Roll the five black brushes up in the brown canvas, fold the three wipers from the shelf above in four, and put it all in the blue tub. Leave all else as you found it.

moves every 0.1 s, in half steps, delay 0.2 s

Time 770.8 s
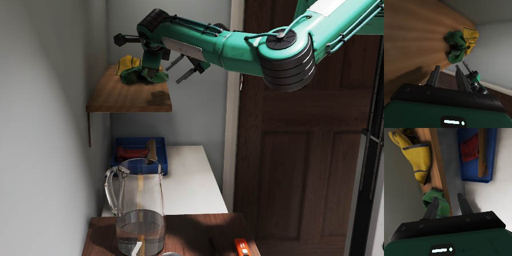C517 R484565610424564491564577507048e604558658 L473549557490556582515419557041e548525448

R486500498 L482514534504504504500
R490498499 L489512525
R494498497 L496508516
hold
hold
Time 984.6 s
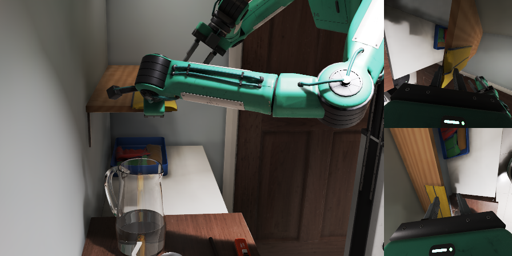C517 R502550566444583494582556509044e540529659 L478566510491550586495413550027e573540437

L502496496500498500496
L502496498
L504494498500500500495
hold
L502496498
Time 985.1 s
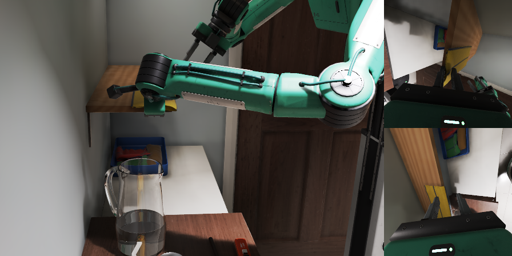C517 R502550566444583494582556509044e540529659 L479566509491550586495413550012e574540437

hold
L502496498
hold
hold
hold
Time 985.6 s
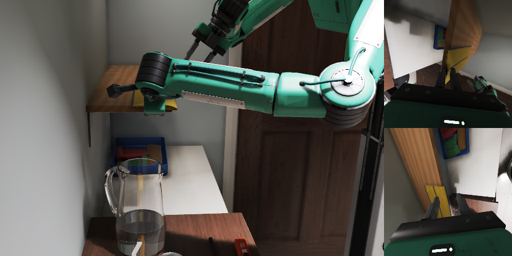C517 R502550566444583494582556509044e540529659 L479565509491550586495413550012e574540437

L502498500500500500497
hold
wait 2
L504498500498500500497
hold
L502498500
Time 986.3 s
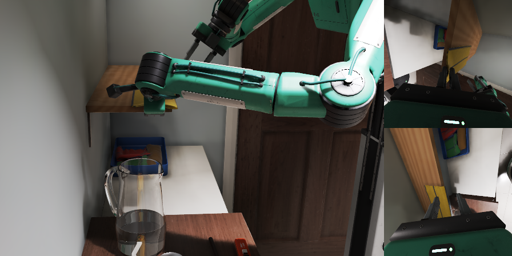C517 R502550566444583494582556509044e540529659 L479565509491550586495413550008e574540436

hold
L502498500502500500497
hold
hold
L502498500500500502505
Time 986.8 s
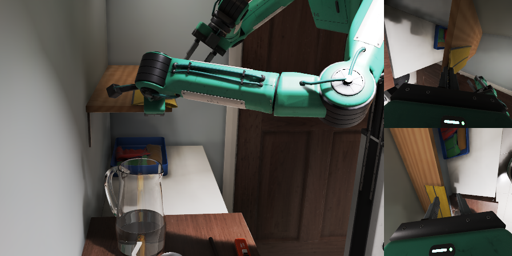C517 R502550566444583494582556509044e540529659 L479565508491550586494413550003e574540436

hold
hold
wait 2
L504492502496500500500
L504484504490500499500
L501476508486500498500
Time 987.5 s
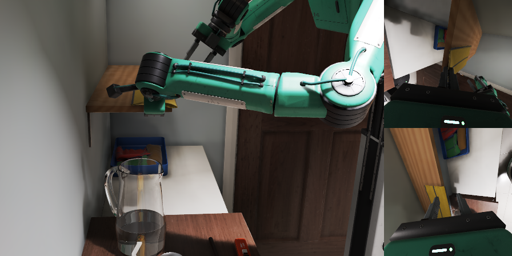C517 R502550566444583494582556509044e540529659 L479565508491550586495413550003e574540436

L501470510482500498500
L501466512476500497500
L500460514474500497500
L502460518472500497500
L501464522472500497500
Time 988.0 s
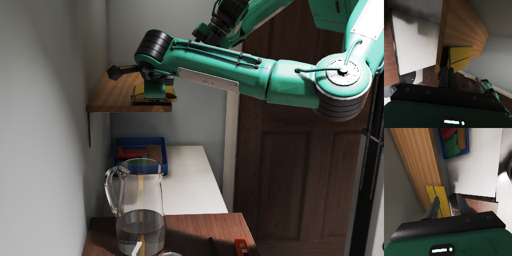C517 R502550566444583494582556509044e540529659 L478559510492562578493422562003e570535434

L499466526472500497500
L499470528472500497500
L500472530470500496500
L500474530472500497500
L498478532472500497500
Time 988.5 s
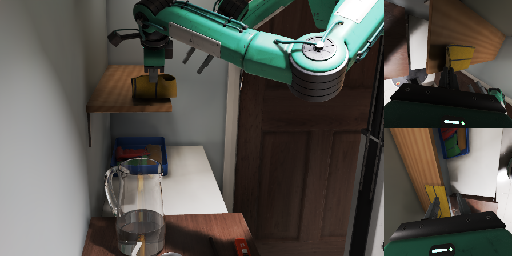C517 R502550566444583494582556509044e540529659 L478550516494581559491441580003e558526435

L500482534472500497500
L500484534472500497500
L498486534472500497500
L498490536472500497500
L500494536472500497500
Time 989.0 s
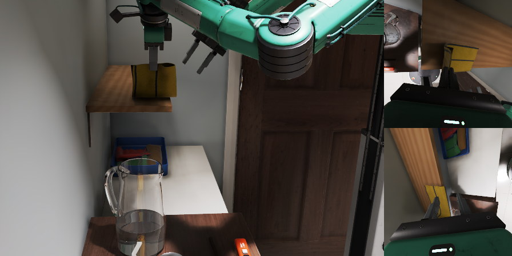C517 R502550566444583494582556509044e540529659 L477544525497594535490465593003e545518445

L500496536474500497500
L498498538474500499500
L498504538476500499500
L500508538478500497500
L500512538482500498500
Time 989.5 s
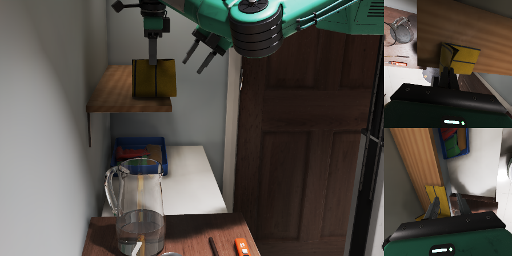C517 R502550566444583494582556509044e540529659 L476543535499600510489490599003e534510459

L498514538484500498500
L498518538484500498500
L498520536486500500500
L500522534488500501500
L500524532490500499500
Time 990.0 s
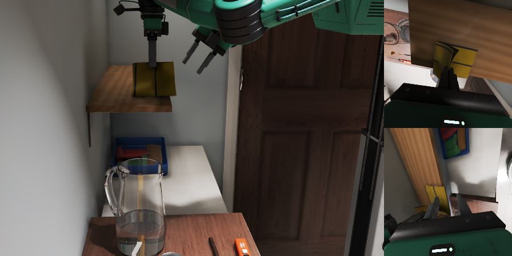C517 R502550566444583494582556509044e540529659 L474547546502600492489508599003e528506476

L500528530492500499500
L499528528494500499500
L499526524494502499500
L500520518494502501500
L503516512496500502500
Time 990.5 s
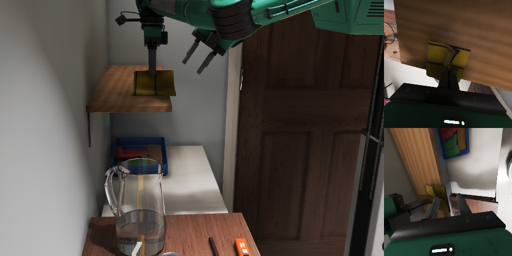C517 R502550566444583494582556509044e540529659 L474555556503598482489518598003e527506489

L503510508
hold
L502500498500500500500
hold
hold
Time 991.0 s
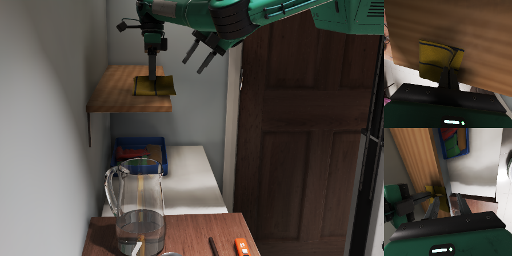C517 R502550566444583494582556509044e540529659 L473559560502598479490521597003e527506495

hold
hold
L504496496
hold
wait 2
L504500498
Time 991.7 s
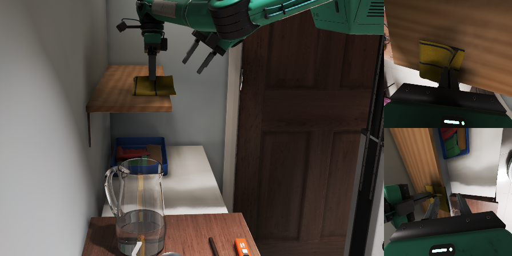C517 R502550566444583494582556509044e540529659 L473559559503598479490521597003e527506495

L504502500
L502506504
L501508506
L503508506
L504508504
L502506502
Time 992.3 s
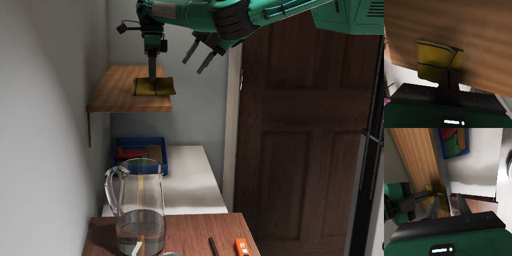C517 R502550566444583494582556509044e540529659 L473561560503598479490521597003e527507496

L502504502
hold
hold
hold
L502496498500498500510
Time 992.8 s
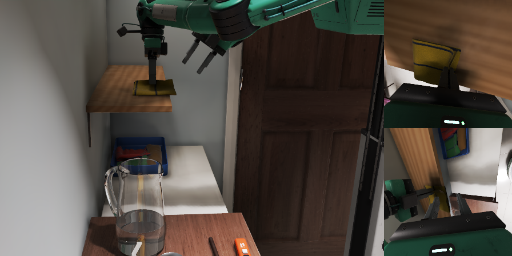C517 R502550566444583494583556509044e540529659 L473563562503598479490521597003e528507498

L502496498500498500506
hold
hold
L504498496500500502506
hold
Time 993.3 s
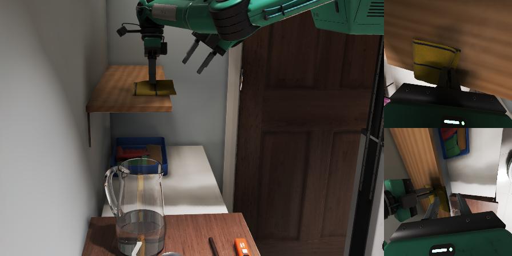C517 R502550566444583494582556509044e540529659 L473562562503598479489521597008e528507498

L502498498
hold
L502498498500500500507
L504496498
L504496498
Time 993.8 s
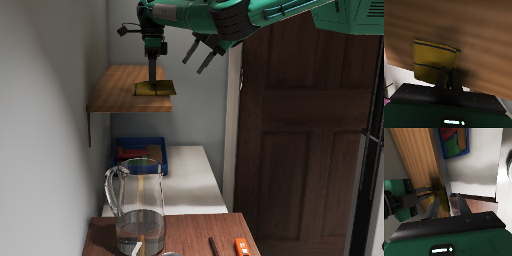C517 R502550566444583494582556509044e540529659 L473562562502598479489521597021e528507498

hold
L502496498502500500503
L502492500
L502486500502500500503
L504480502504500500500
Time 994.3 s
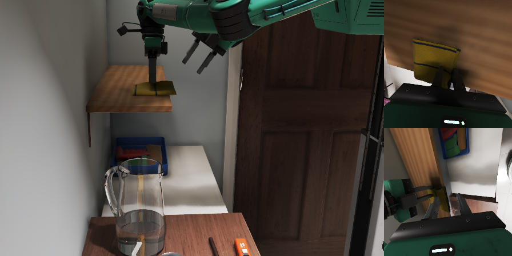C517 R502550566444583494582556509044e540529659 L473562562502598480489521597024e528507498

L504476502508500501503
L504470504510500501500
L504468502510500501500
L506472501510500501500
L504478500508500501500
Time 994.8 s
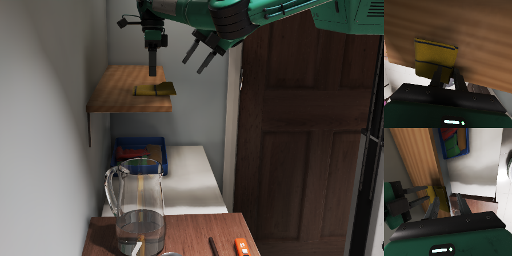C517 R502550566444583494582556509044e540529659 L473556564502599485489515598030e527506496

L504484500506500501500
L504488498504500500500
hold
hold
hold
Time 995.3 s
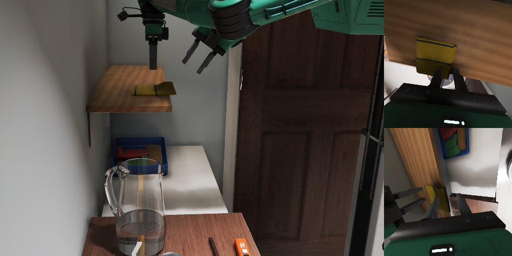C517 R502550566444583494582556509044e540529659 L474552564501600491489509599030e527506492

L508496487502498502503
L513490475505494505504
L521484462509488505500
L526480451511484505500
L532478437513482508500
L536476432515480510503
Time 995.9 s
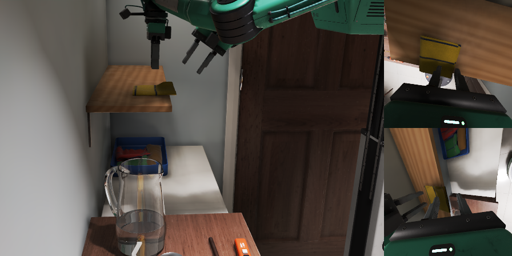C517 R502551566445583494583556509044e540529659 L476550560499600495484505599034e528508485

L540476430515476510500
L542482434513474508500
L541488440513474508500
L541490444511472507500
L542494449509472505500
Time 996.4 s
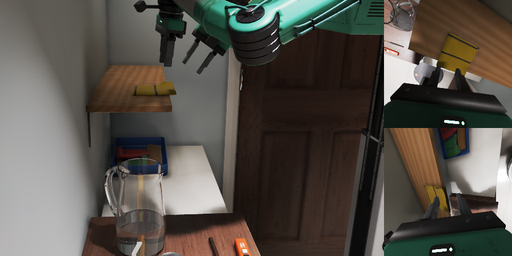C517 R502550566444583494582556509044e540529659 L485544542490599507464490593037e536516461

L544498451509472505503
L544500453509470507500
L546500453509470507500
L544502455511472505500
L541504457511472505500
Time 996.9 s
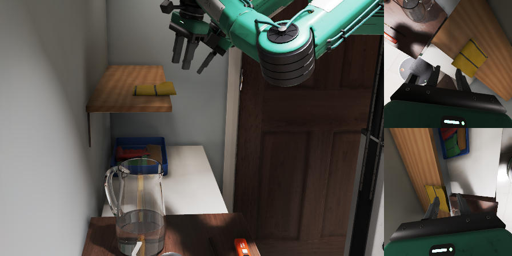C517 R502550566445583494583556509044e540529659 L496543527480597513441477578040e549523444

L541506457509470507500
L541508459509472507500
L541510463511472505500
L538512464511472505500
L534512470511476505500
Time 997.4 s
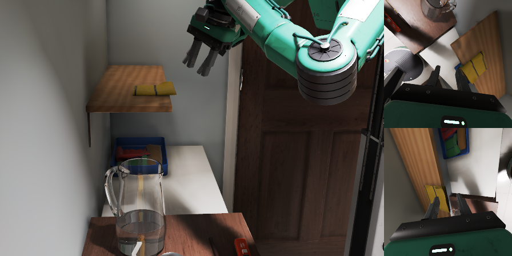C517 R502550566445583494583556509044e540529659 L507545515469594516424466556040e565528431

L527510475509480505500
L522508482506486503500
L515506490504490502500
L509502495502494500500
hold
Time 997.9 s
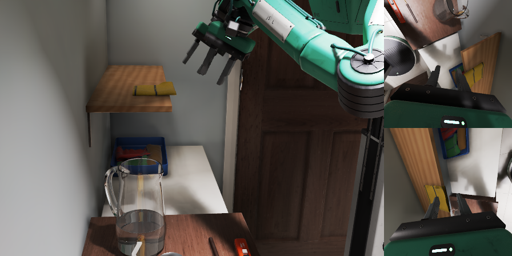C517 R502550566444583494582556509044e540529659 L515548507462591517416458535040e579531422

hold
hold
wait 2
L502500502
hold
hold
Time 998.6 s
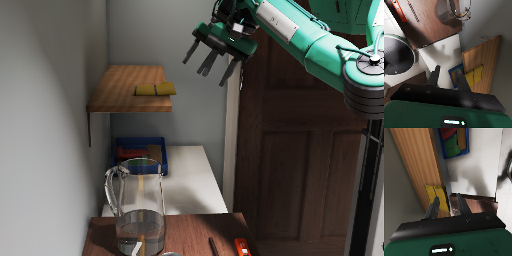C517 R502550566444583494582556509044e540529659 L516548506461591517415458533040e581531422

hold
Re509514493
Re530544481 L504498502
R504500500e546564469
Re555570462
Re558568456 L502498500
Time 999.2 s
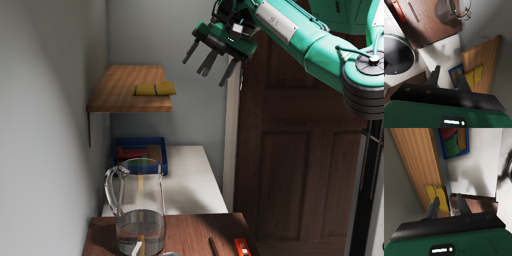C517 R502550566445583494583556509044e543533657 L516549507461591517415458533040e581531422

Re558564450
R502500500e559558447
Re561554441
R502498500502500502500e562550437
Re563546431
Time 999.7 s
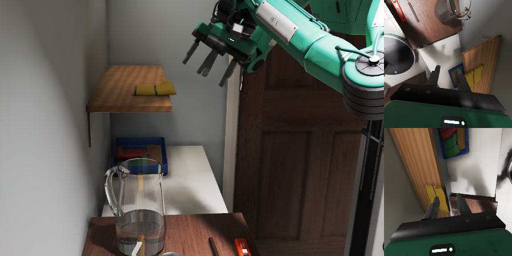C517 R502550566445583494583556509044e559551645 L516548507461591517415458533040e581531422

R504500500e559540430
R504500500500500500500e538524454
Re512506483
hold
hold
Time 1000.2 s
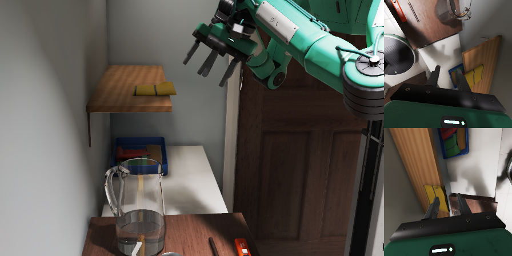C517 R502551565445583494583556509044e574563628 L516549507461591517415458533040e581531422

hold
R502502498500500504503
R501506494499500510500
R501510492498500514500
R501514488498500518500
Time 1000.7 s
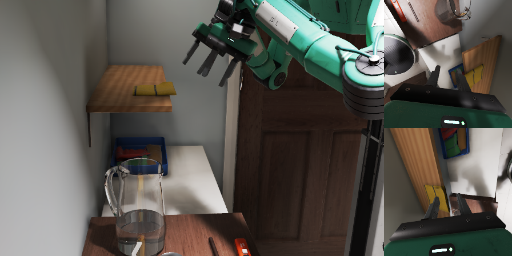C517 R502551565444582494582557509047e575563629 L516549507461591517415458533040e581531422

R500518484497500522500
R500522484497500526500
R500524482497500528503
R500524480497500528500
R498524480497500528500
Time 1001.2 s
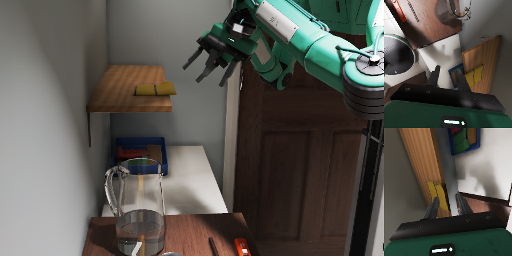C517 R501555561429571493570571508047e582564633 L516549507461591517415458533040e581531422

R498522482497498526500
R500520484497498524500
R502516486498500520500
R501512490496500514500
R503508494497500510500
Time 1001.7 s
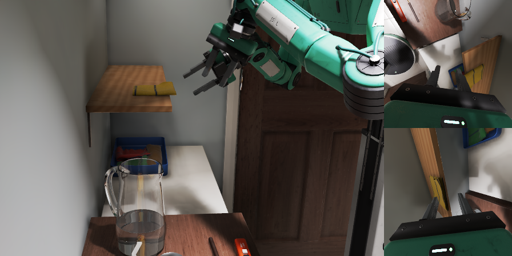C517 R500562556414551491550586506050e591565637 L516549507461591517415458533040e581531422

R502502498499500506500
hold
hold
hold
hold
R502498502
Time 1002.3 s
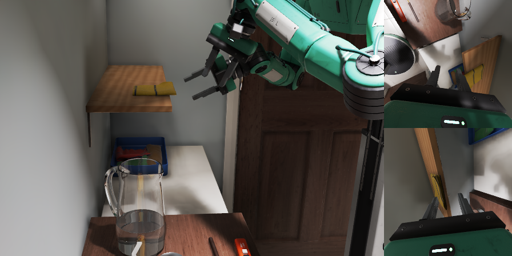C517 R501564554411544490543590505050e593565638 L516549507461591517415458533040e581531422

R500498504
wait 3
R498498500500500502503
R492498499
R486498498500500502500
R482498498500500504500
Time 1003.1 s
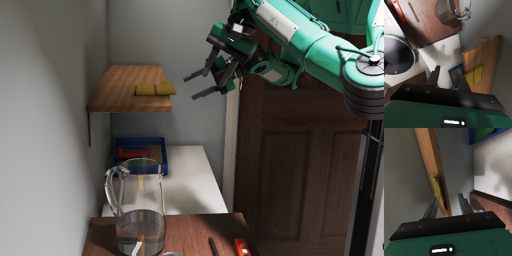C517 R500564554410543490543590505051e593565638 L516548507461591517415458533040e581531422

R476500497499500506500
R472500497499500506500
R472498497499500506500
R470498496
R470498498500500502500
